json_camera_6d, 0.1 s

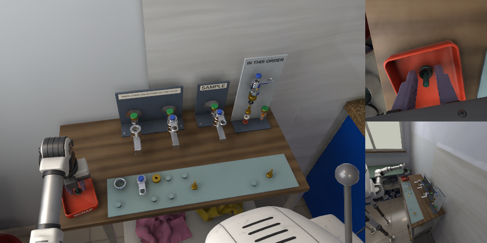R -339 216 980, -3 64 77, 92 -28 27, 27. Base. Camera 924, 3 -64 -76
{"arm": {"position": [-0.339, 0.216, 0.980], "rotation": [-0.384, -0.718, 0.581, 0.923, -0.279, 0.265], "gripper": 0.027}, "base": [0.000, 0.000, 0.000]}

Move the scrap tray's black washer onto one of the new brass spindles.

{"arm": {"position": [-0.339, 0.217, 0.981], "rotation": [-0.384, -0.718, 0.580, 0.923, -0.279, 0.265], "gripper": 0.024}, "base": [0.000, 0.000, 0.000]}
